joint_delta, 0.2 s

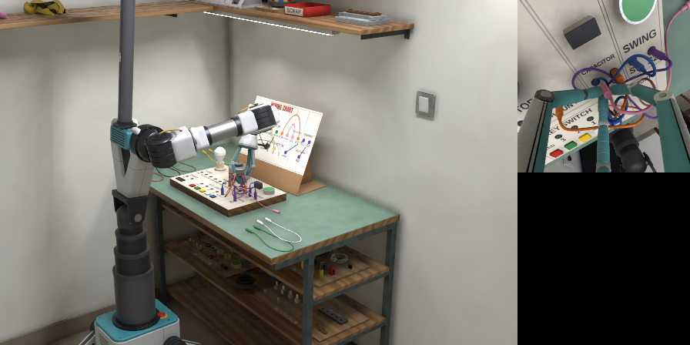R joints 109 18 -116 75 -60 95 16, 504 -51 900, -38 -16 -91, -75 -52 40, 5, tips 0 -8 199, 12 9 200, -4 2 199. Torso joints 281. Base. Camera -1109 -2290 1935, 57 75 -34, 79 -61 0

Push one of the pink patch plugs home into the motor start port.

R503498500496502503498495t500512495i484489493m514492493 B500500500
